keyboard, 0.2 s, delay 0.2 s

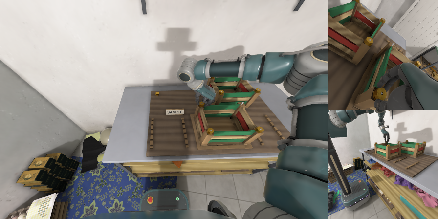R 195 427 397, 0 100 0, 100 0 -5, 23, tips 14 28 125, 24 66 126, 6 65 125, -10 43 56, -22 41 51. Base. Camera 1393, -1 77 64, 100 1 0

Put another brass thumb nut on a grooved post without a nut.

> q21 z10 index 0 -1 0 ring 0 -1 3 little 0 0 3
